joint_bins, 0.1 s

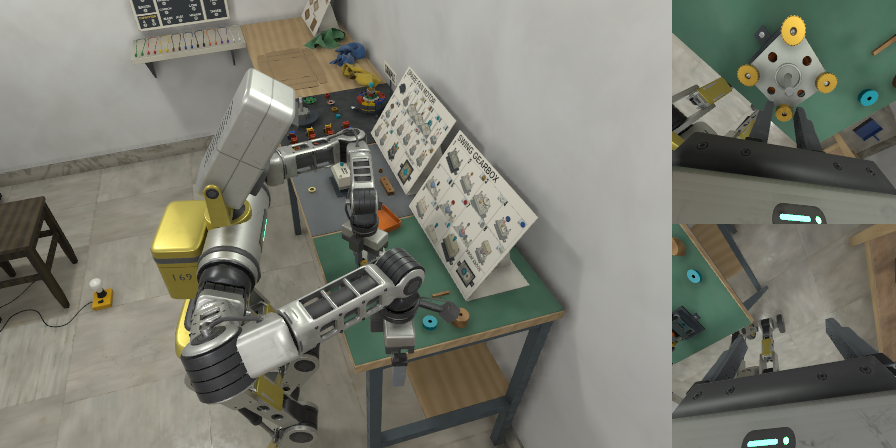R joints -19 128 34 105 -53 89 -147, 380 -308 293, 0 0 -100, 0 -100 0, 110. L joints 86 29 -82 119 -90 97 140, 341 66 129, 0 0 -100, 77 -63 0, 30. Torso joints 388. Base. Camera 309 -805 1055, -3 74 -67, 100 0 -5

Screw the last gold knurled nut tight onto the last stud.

128 128 128 128 128 128 128 255 128 128 128 128 128 128 152 69 128 128 128 128
